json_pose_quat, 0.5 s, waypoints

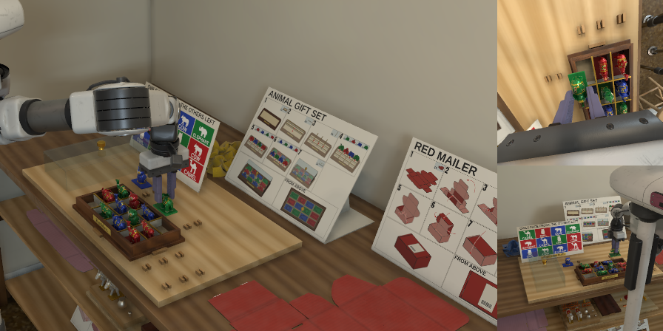R 604 -150 123, 0 0 -100, -98 22 0, 25. Base. Camera -390 -1162 913, 71 54 -44, 63 -78 5
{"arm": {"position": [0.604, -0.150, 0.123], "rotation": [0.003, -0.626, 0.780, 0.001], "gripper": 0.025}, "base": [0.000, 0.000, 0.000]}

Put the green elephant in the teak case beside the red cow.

{"arm": {"position": [0.582, -0.158, 0.099], "rotation": [0.001, -0.626, 0.780, 0.002], "gripper": 0.001}}
